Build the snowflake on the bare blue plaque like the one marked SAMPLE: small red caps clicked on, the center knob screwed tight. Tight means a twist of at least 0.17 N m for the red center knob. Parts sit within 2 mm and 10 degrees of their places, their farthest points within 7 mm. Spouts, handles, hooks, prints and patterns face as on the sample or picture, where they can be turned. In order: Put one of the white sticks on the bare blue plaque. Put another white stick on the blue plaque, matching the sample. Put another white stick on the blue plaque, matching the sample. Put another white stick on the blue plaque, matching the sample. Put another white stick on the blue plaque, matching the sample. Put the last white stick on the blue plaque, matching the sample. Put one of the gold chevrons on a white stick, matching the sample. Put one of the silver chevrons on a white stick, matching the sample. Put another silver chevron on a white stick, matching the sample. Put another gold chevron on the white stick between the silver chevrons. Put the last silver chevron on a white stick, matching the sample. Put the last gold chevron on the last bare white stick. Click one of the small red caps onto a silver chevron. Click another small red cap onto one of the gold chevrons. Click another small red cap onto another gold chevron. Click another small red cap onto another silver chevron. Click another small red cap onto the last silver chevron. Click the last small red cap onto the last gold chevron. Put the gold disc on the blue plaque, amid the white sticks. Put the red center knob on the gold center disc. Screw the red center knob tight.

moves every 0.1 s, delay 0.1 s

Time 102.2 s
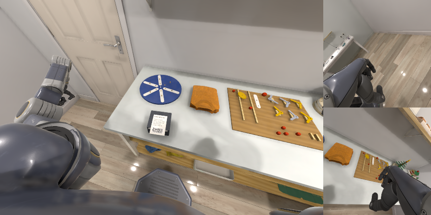C552 R596556285500600500559500581025t517519607i516575607m506544574r490540566l479539560e625550217 L353625359500600500563500578026t517481607i516425608m507457574r490460566l478461559e393577305 E516553

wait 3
L501499500
hold
L501499499
hold
hold
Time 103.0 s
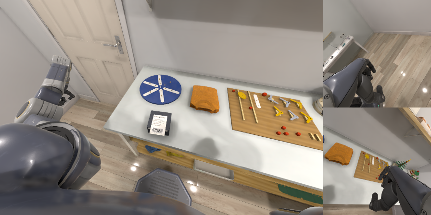C552 R596556285500600500559500581025t517519607i516575607m506544574r490540566l479539560e625550217 L353625359500600500563500578026t517481607i516425608m507457574r490460566l478461559e393577305 E516553

B500499499
B498493491
B493482476
B488470460
